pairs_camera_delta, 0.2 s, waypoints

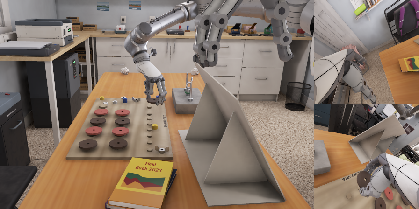R -11 -21 1120, -2 94 34, 60 29 -75, 51, tips 13 17 134, 25 84 135, 7 84 135, -11 46 61. L 118 -70 391, -1 94 34, 96 -8 27, 104, tips 9 10 133, 25 -112 135, 6 -113 135, -11 -113 131. Base. Camera 453, 2 -94 -34

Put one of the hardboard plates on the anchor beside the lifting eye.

R: position x=+81 y=-106 z=+16 rotation rx=+0.0 ry=+0.6 rz=-0.3 grip=-15 thumb thumb_x=+1 thumb_y=+14 thumb_z=-2 index index_x=-1 index_y=-7 index_z=-1 middle middle_x=+0 middle_y=-9 middle_z=-2 ring ring_x=+0 ring_y=+1 ring_z=+0 | L: position x=+0 y=-1 z=+0 rotation rx=+0.0 ry=+0.0 rz=+0.1
